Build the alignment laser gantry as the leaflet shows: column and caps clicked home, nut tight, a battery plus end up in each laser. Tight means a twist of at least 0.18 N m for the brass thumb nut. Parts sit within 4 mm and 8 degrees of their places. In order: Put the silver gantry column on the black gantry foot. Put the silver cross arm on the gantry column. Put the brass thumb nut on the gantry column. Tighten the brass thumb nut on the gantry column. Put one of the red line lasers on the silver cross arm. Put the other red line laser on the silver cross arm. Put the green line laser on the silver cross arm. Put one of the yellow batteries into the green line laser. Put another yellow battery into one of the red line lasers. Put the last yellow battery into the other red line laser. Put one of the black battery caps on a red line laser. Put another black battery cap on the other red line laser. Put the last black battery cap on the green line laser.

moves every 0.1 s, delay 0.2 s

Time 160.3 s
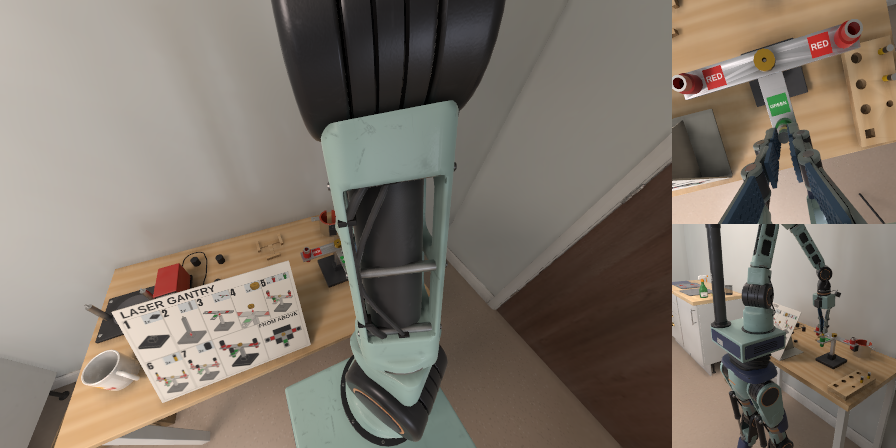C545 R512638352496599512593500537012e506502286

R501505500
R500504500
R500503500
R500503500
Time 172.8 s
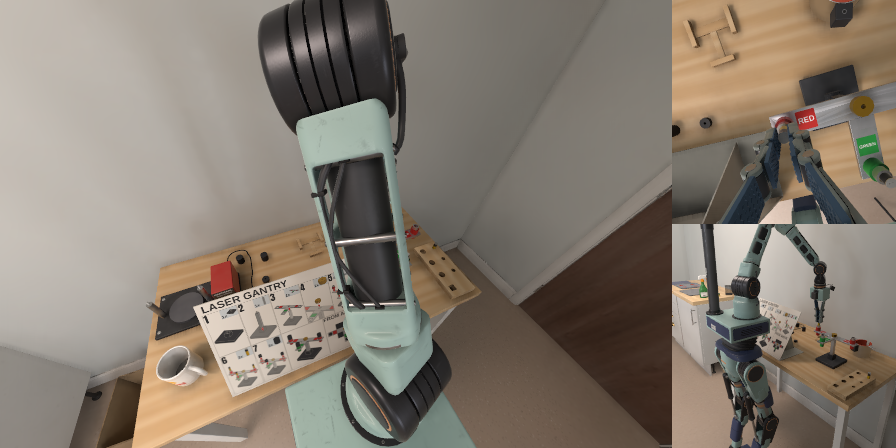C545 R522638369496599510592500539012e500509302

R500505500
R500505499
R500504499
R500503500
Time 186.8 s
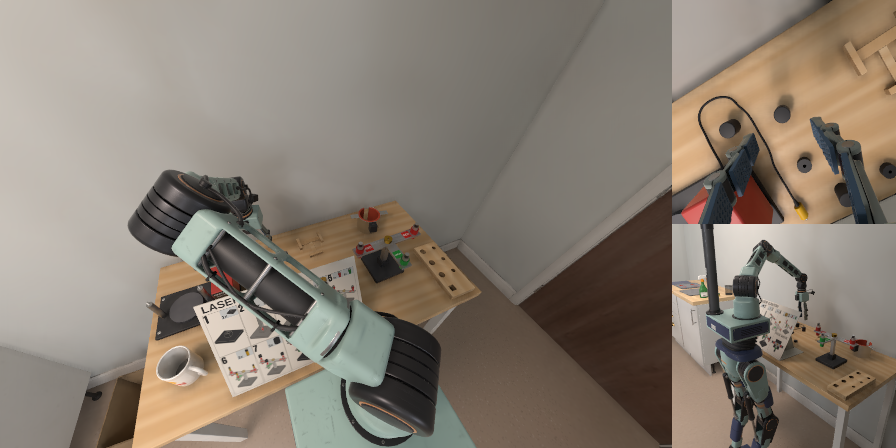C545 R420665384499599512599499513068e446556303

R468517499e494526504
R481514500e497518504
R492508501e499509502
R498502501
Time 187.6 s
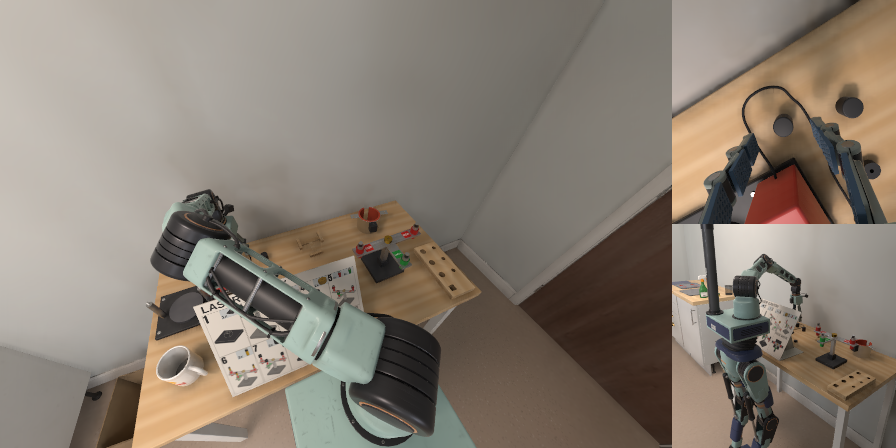C545 R402675384499599512599500513068e443569305

R499522503
R499520503
R500517501
R500514500
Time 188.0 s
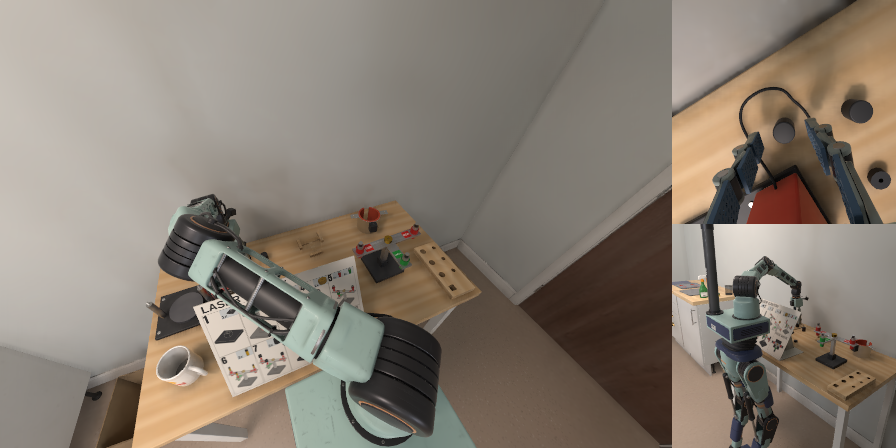C545 R401682384498599512599500513044e443575308

R500508500
hold
R500500500
R500499500500500500460
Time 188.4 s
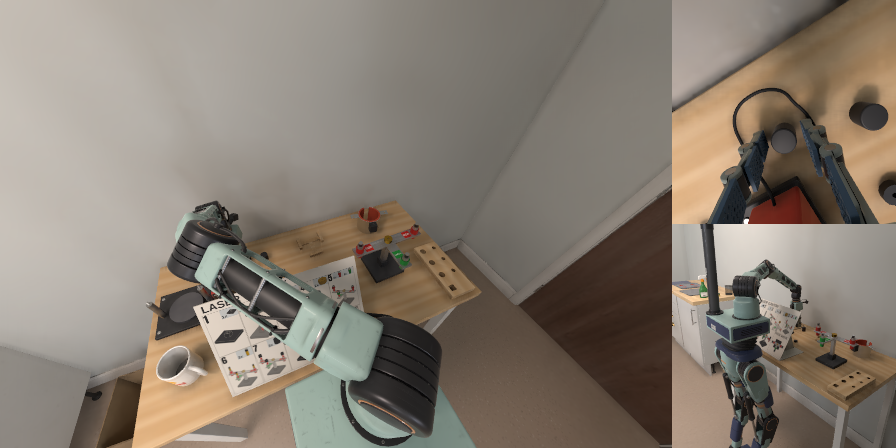C545 R401687385498599512599500513044e443577309

R500499500500500500460
R500500500500500500460
R500500500500500500464
hold
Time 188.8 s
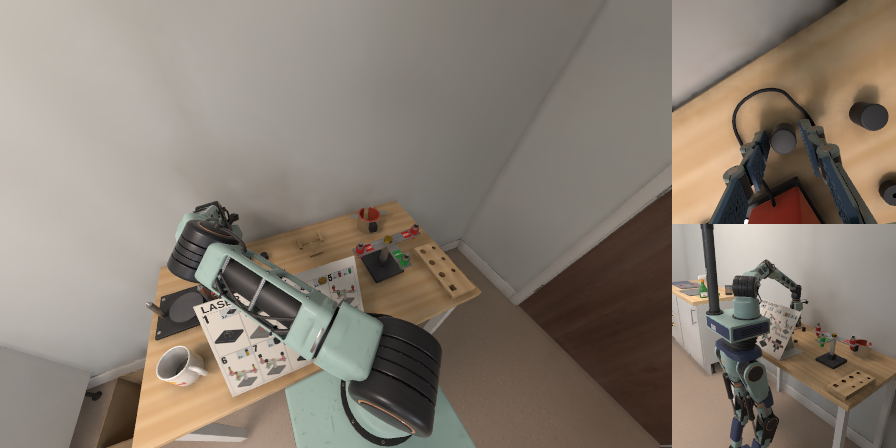C545 R401687385498599512599500513029e443577309

hold
hold
hold
R501489500
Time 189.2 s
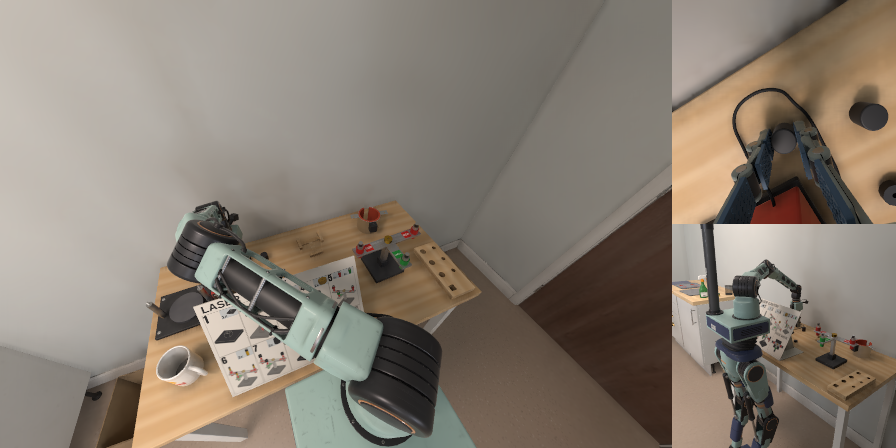C545 R401687385498599512599500513027e443577309

R503478500
R509471500
R519471501
R531469501e506465491
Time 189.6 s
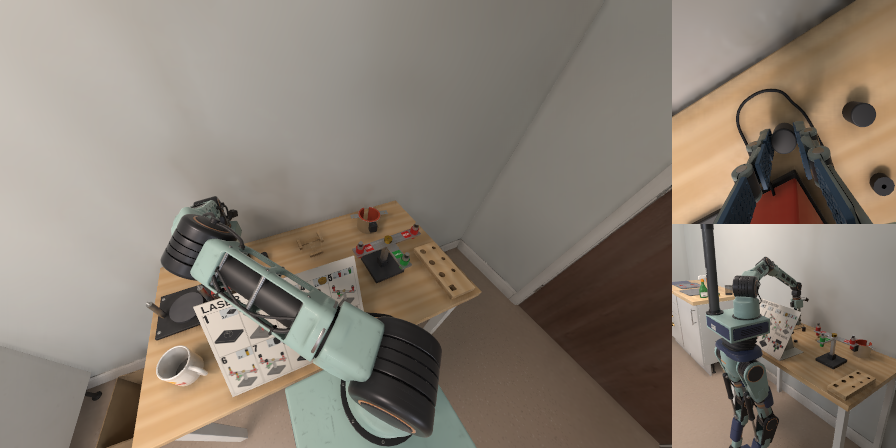C545 R402680385498599512599501513027e443573308

R541470501
R549472501
R554474502
R558477503
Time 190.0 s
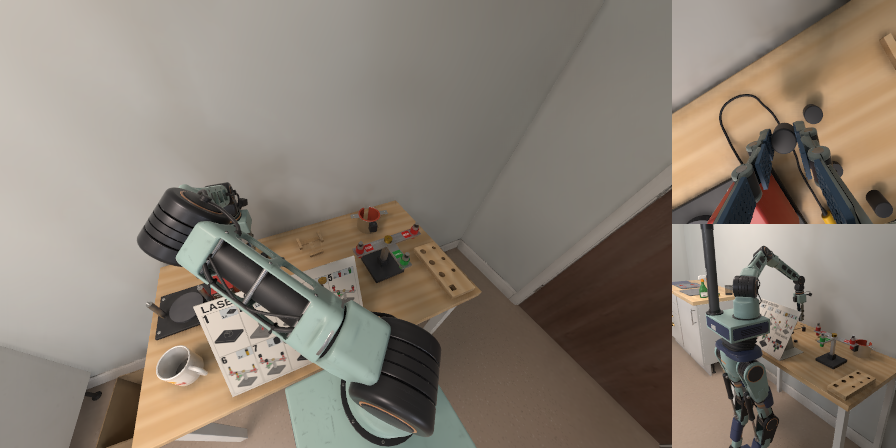C545 R420666385497599512599501514027e448553304

R558479502e519470501
R559481502
R559482502
R558484503
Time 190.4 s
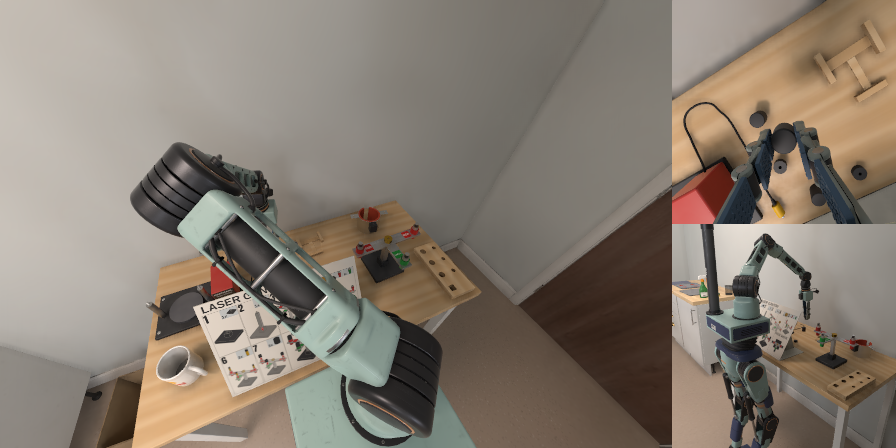C545 R446656386497599512599501513027e458538305

R559485503
R559486502e524482506
R559486502e523485506
R559487502
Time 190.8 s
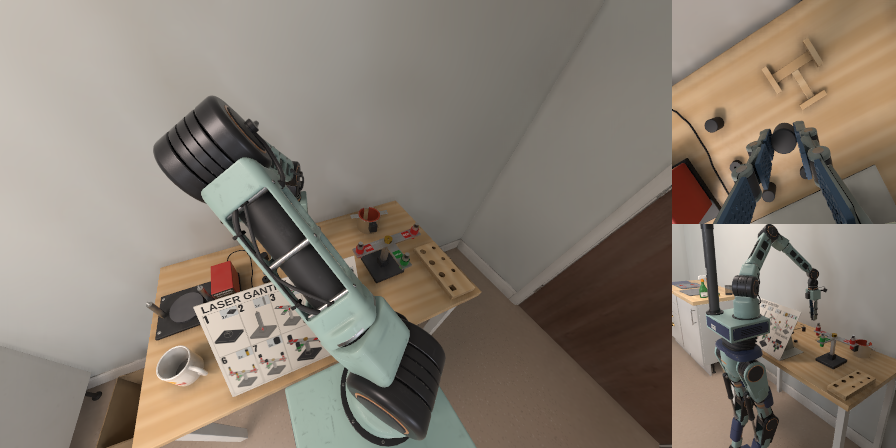C545 R471649388497599512599501513027e469528308

R559487502
R559488502
R560488502
R560488503e525494510
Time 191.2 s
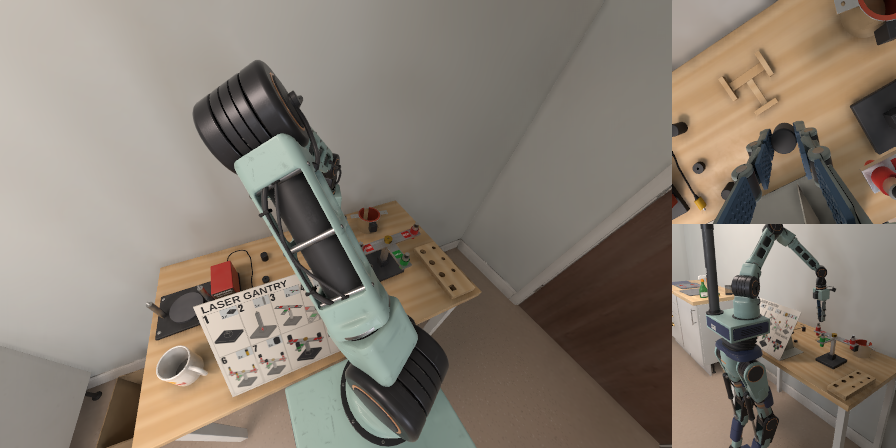C545 R498644388497599512599501513027e482521311

R559488503e523496510
R560489503e525497511
R560489502e526498512
R561489503500500499500
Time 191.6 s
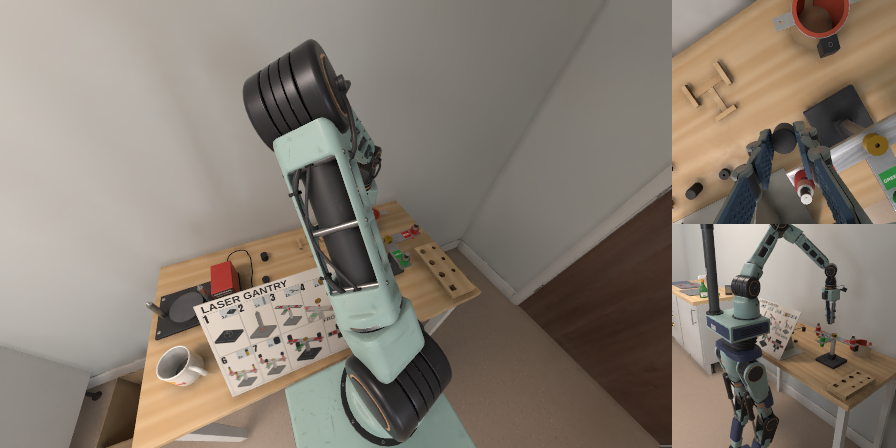C545 R524638390497599512599501513027e494519316

R559490503
R560491502
R559492502
R556494502e526509516
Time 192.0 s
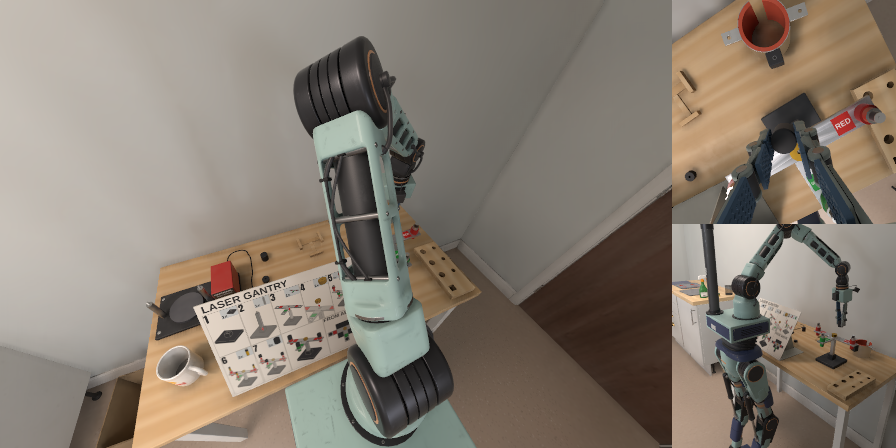C545 R551634391498599511599501513027e506519322

R549498502
R536502502
R523505501
R511503500
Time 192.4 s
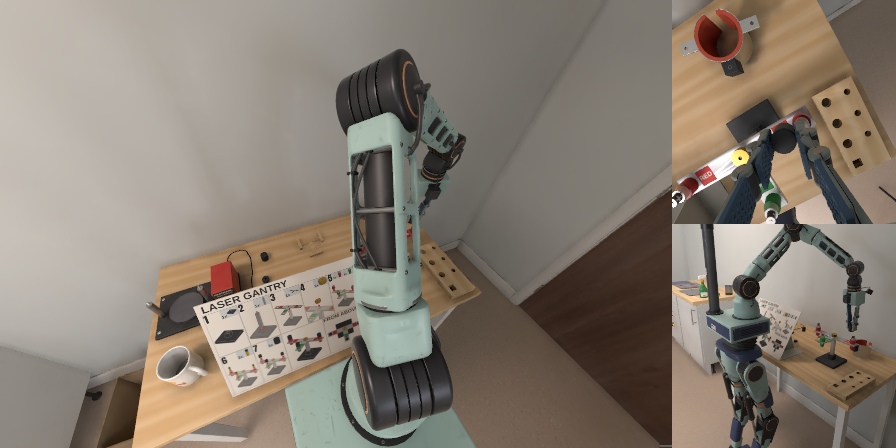C545 R572633391498599511599501513027e517524328

R503501500
hold
hold
hold
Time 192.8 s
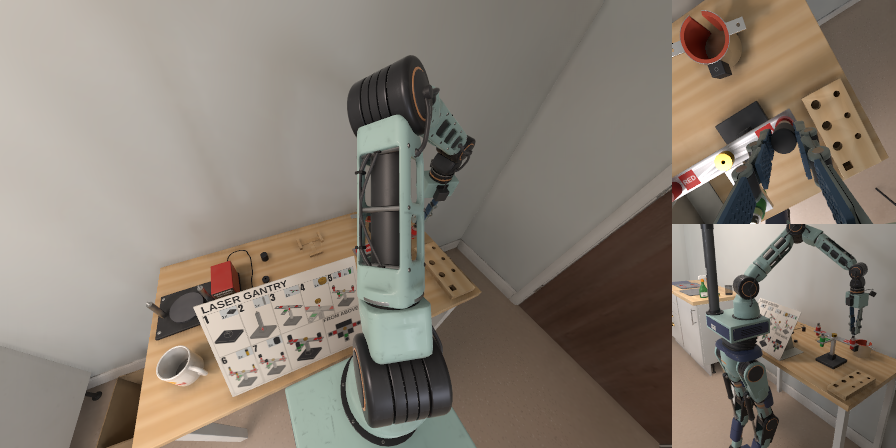C545 R575634392498599512599500513027e519524329

R500502500503500500500
R500504499505500501500
R500505497507500501500
R500505497507500501500
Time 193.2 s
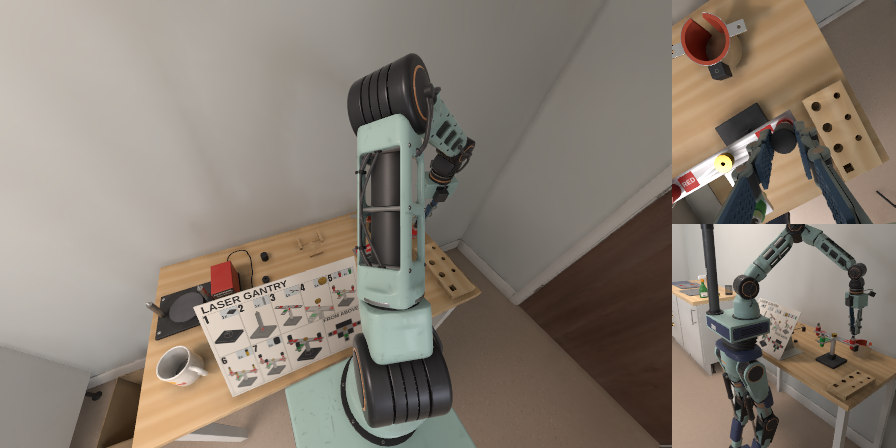C545 R575635391498599515599500513027e520523328

R500504497506500501500
R500504498506500501500
R500505497506500501500
R500505497506500500500
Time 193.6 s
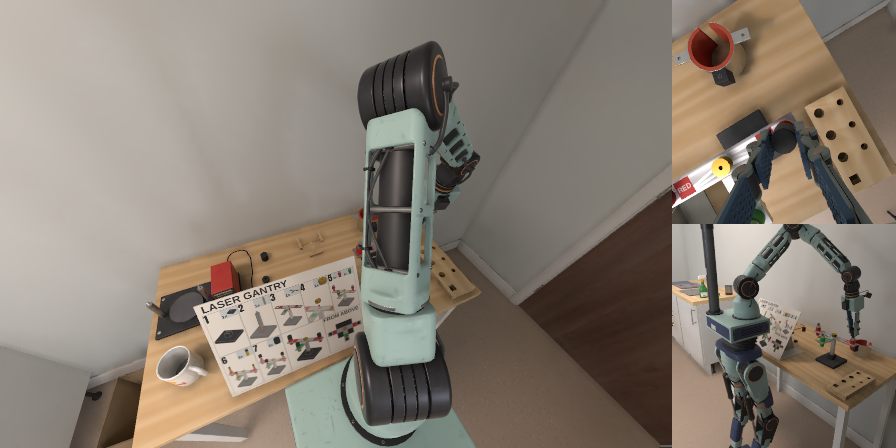C545 R575637390496597525599500513027e523520324

R500504499505500500500
R500503500
R500502502
R500502502
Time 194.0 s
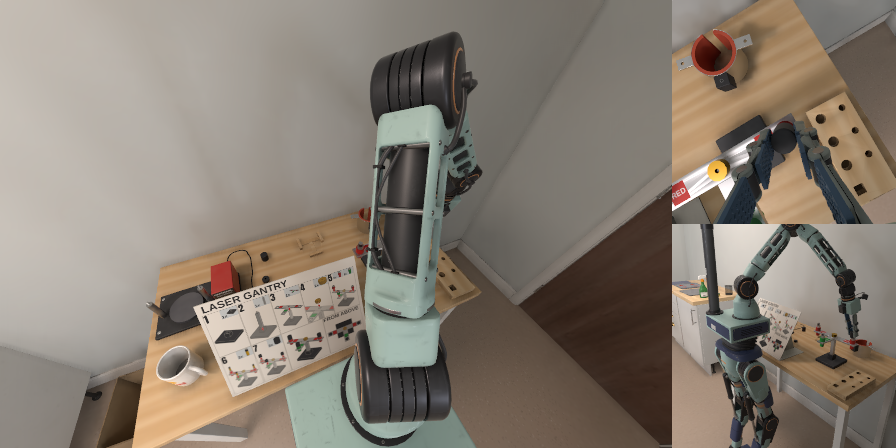C545 R575639390496595532599500513027e525518322

R500502503496500500500
R500502503489500499500
R499502504486500498500
R499502503487500497500
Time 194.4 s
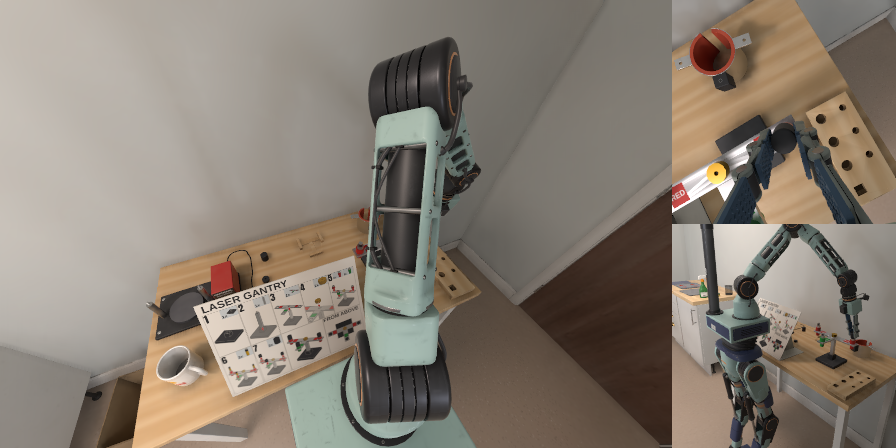C545 R575640391496597525599501514027e523521326

R500503501491500498500
R500504501
R501504500
R500503500
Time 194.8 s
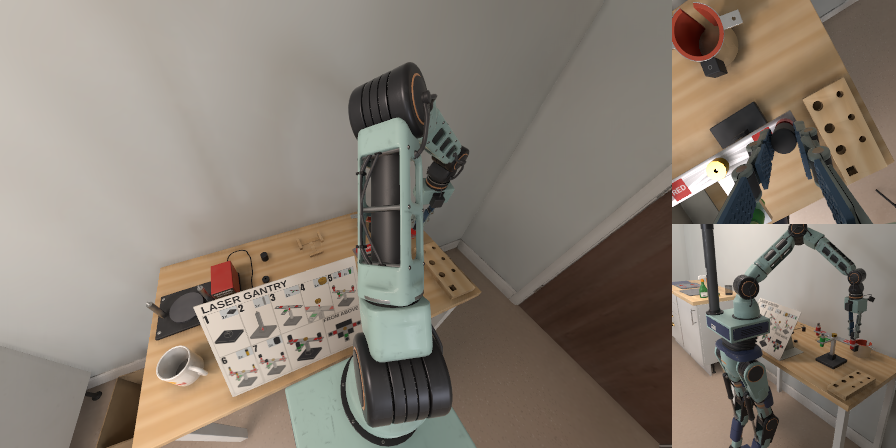C545 R575641392499599511599499514027e520527332

R500503500
R500503500
hold
R500503500
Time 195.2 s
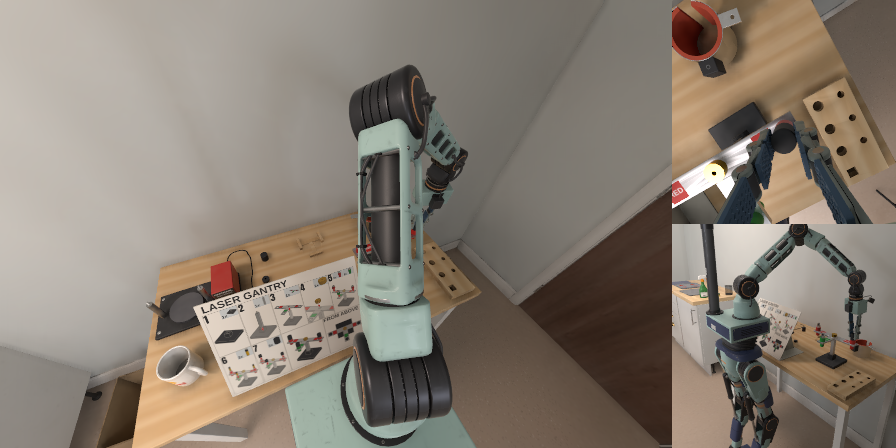C545 R575642392499599512599500514027e520527332

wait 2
R500505500e498504503
R500507500e498505504
R500509500
R500510500
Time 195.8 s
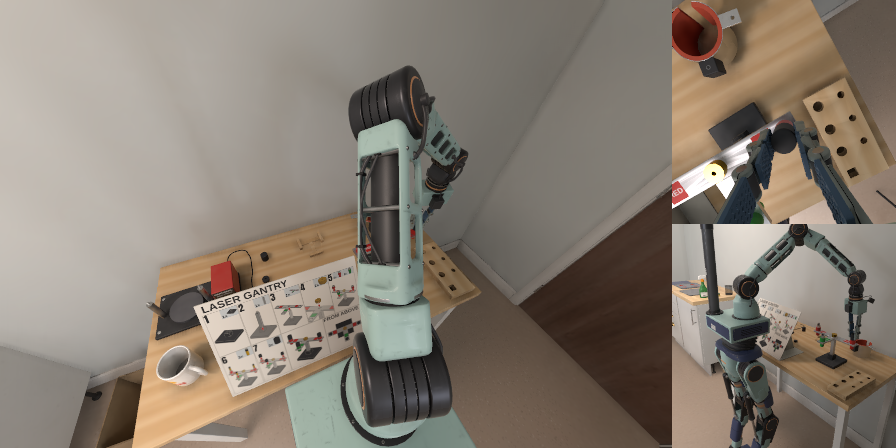C545 R575642392499599512599500514027e520528333

R500510500
hold
hold
R500505500
R500501500
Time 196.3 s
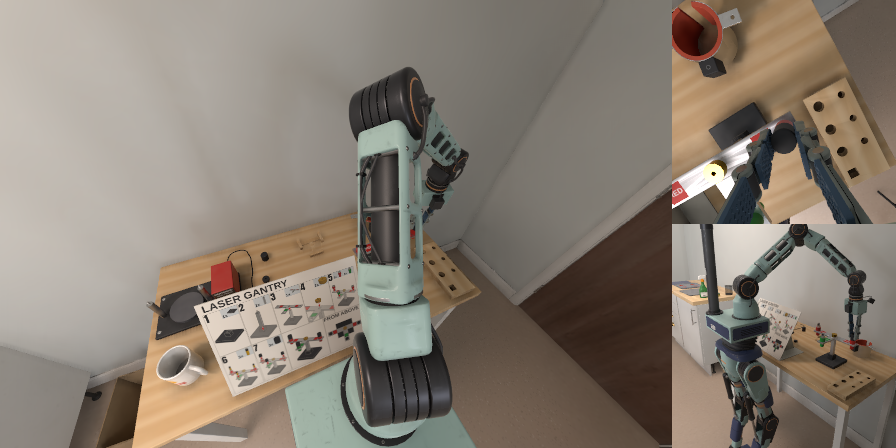C545 R575642392498599512599500513027e520528333

R500500500500500500500
R500500500500500500510
R500500500500500500509
hold
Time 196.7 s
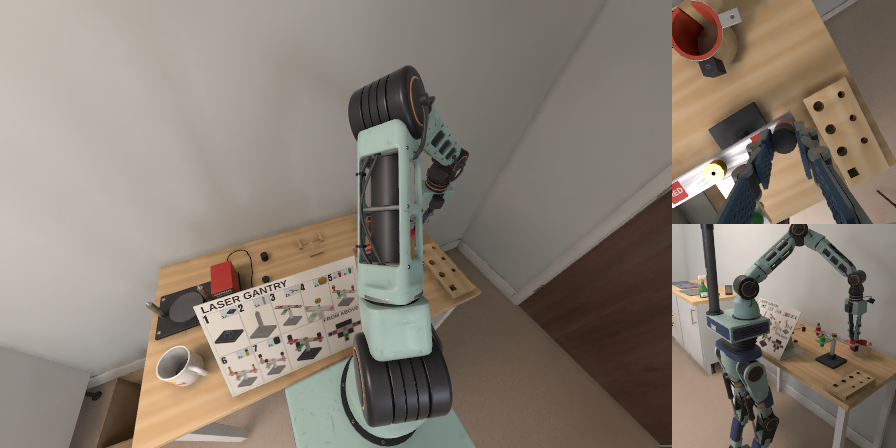C545 R575642392498599512599500514029e520527332

hold
R500498500
R500489500
R499479500
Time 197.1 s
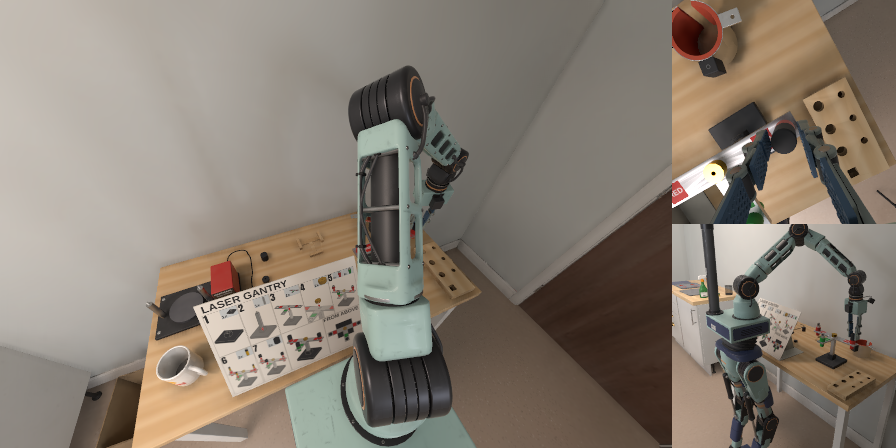C545 R575642392499599512599500514036e520527332

R495475500
R488477500500500500532
R472484500
R456493499e474490486
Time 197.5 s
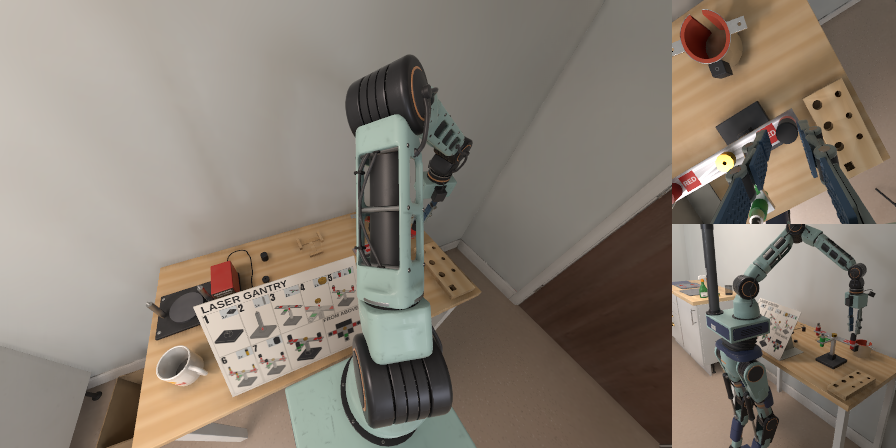C545 R572632392498599512599500514037e517523328

R445502499e469493486
R439509499e469495486
R437513498e470497487
R438514498
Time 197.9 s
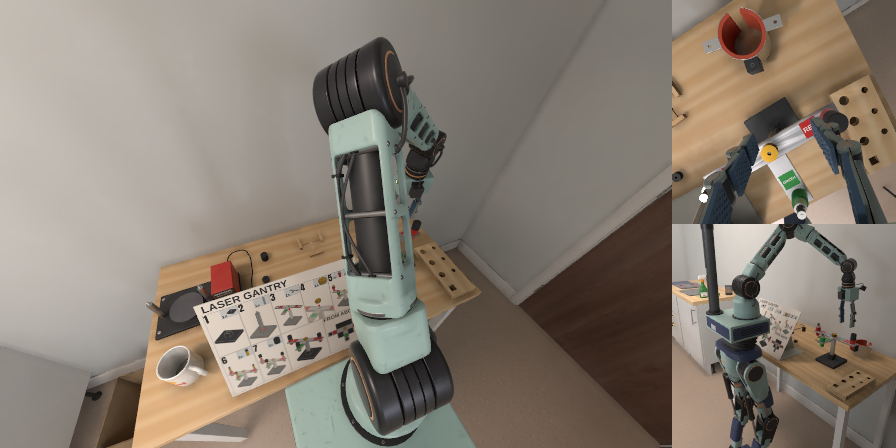C545 R553631391499599512599500513068e508519323

R438515499
R439516499
R439518499
R439518499e470510494
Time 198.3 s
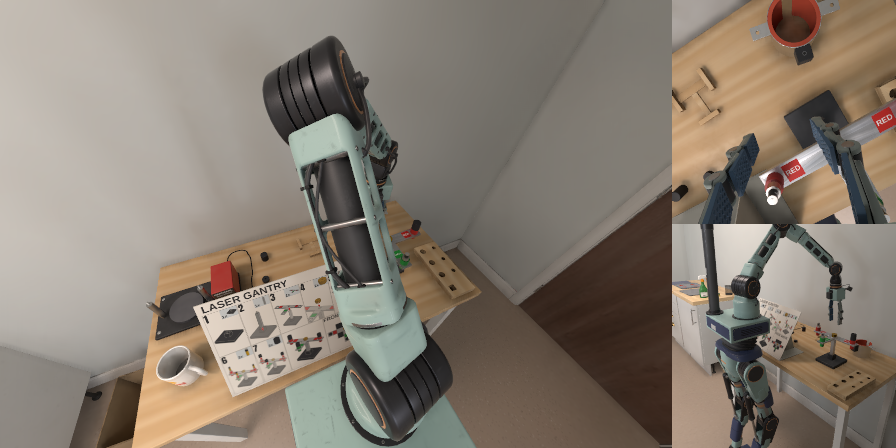C545 R522638391499599512599499513068e493519316

R440518499e469512494
R440519499e471513494
R439520498e472515494
R440519499e472517494
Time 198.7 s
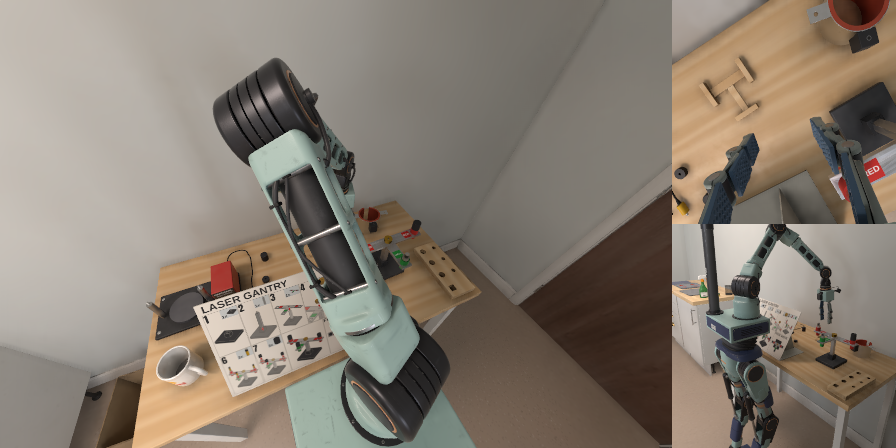C545 R495647390499599512599499513068e479524313

R440519499e472519495
R439520499e472521495
R440521499e473523495
R441521499e474525495
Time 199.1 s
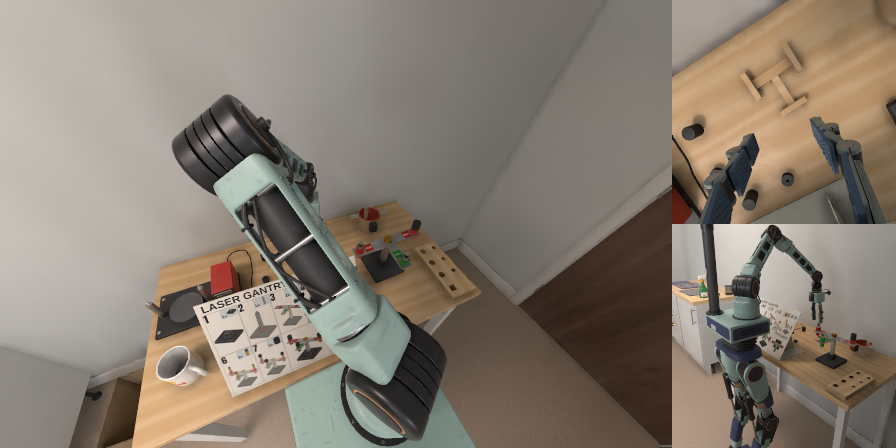C545 R472654389499599511599499513068e469531311

R441522499e474528495
R441522499e476530496
R446523500e479531497
R452523500
